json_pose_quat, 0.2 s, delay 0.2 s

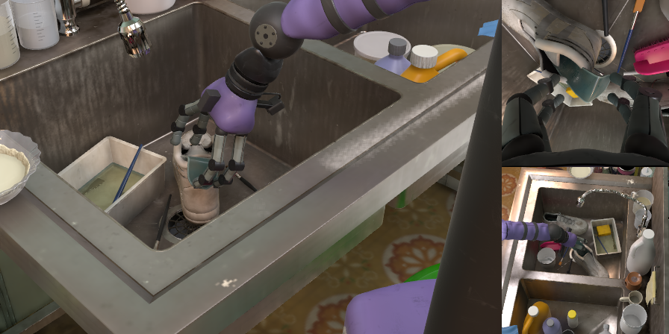R 563 353 135, 3 47 -88, -87 -43 -25, 74, tips 19 -45 146, 18 45 147, -18 45 147, -18 -44 147. Camera -308 277 796, 79 -1 -61, 0 -100 0
{"arm": {"position": [0.563, 0.353, 0.135], "rotation": [0.214, -0.837, 0.491, 0.109], "gripper": 0.074, "thumb": [0.019, -0.045, 0.146], "index": [0.018, 0.045, 0.147], "middle": [-0.018, 0.045, 0.147], "ring": [-0.018, -0.044, 0.147]}}

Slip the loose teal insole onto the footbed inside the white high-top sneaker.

{"arm": {"rotation": [0.214, -0.837, 0.491, 0.110], "gripper": 0.093, "thumb": [0.019, -0.057, 0.147], "index": [0.018, 0.057, 0.147], "middle": [-0.018, 0.057, 0.147], "ring": [-0.018, -0.057, 0.147]}}
